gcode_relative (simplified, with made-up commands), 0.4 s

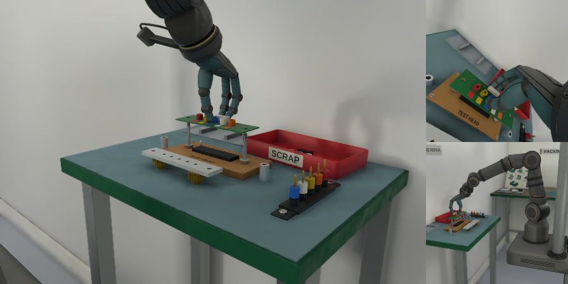R 501 84 82, 1 4 -100, 100 -6 1, 23, tips 13 21 104, 20 57 106, 6 57 105. Base. Camera 39 -319 206, 72 64 -27, 67 -74 0

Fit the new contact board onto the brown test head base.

G91 G1 X0.1 Y-0.3 Z-5.1 A0.5 B0.1 C-0.4 S7.6
